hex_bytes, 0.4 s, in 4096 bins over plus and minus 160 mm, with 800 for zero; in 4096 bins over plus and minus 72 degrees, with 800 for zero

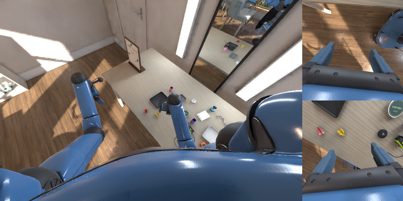R 119 744 337, -4 99 13, 99 6 -15, 94. L -380 669 418, 4 99 10, 55 6 -83, 94. Base. Camera 940, 0 86 50, 100 0 0

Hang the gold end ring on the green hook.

81388B8097EF80888D000800800800800800800000800800800
